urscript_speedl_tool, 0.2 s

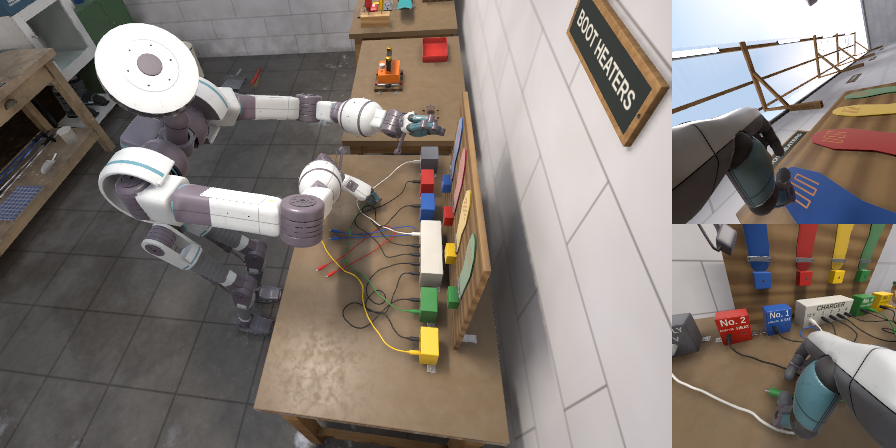R 15 1103 1006, 36 87 34, 68 0 -73, 10, tips 24 37 133, 26 80 135, 8 54 93. L 249 737 932, 84 -16 -52, 45 74 51, 11, tips 24 -36 133, 26 -80 136, 9 -54 93. Base. Camera 1127, -9 78 62, 99 11 0

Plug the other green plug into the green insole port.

speedl(in_tool([-0.012, -0.011, 0.077, 0.00, 0.02, 0.01]), a=5) # right
rq_move(232) # right
set_thumb([0.000, 0.000, 0.000]) # right
set_index([0.000, 0.000, 0.000]) # right
set_middle([0.000, 0.000, 0.000]) # right
speedl(in_tool([0.000, 0.000, 0.000, 0.00, 0.00, 0.00]), a=5) # left
rq_move(231) # left
set_thumb([0.000, 0.000, 0.000]) # left
set_index([0.000, 0.000, 0.000]) # left
set_middle([0.000, 0.000, 0.000]) # left
set_base([0.000, 0.000, 0.00])
